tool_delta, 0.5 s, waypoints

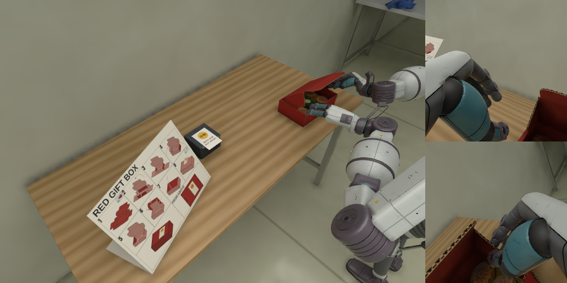R 559 803 1136, -80 48 38, 44 2 90, 0, tips 23 51 151, 30 73 154, 6 70 154. L 415 758 883, -35 52 78, 88 46 9, 38, tips 21 -29 153, 30 -87 155, 6 -87 154. Base. Camera 1697, -3 72 69, 100 4 0

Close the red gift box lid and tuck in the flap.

R499500501501500500500t503518492i499488496m500494498 L525517476504495543503t500501500i500499500m500499500 B500500500
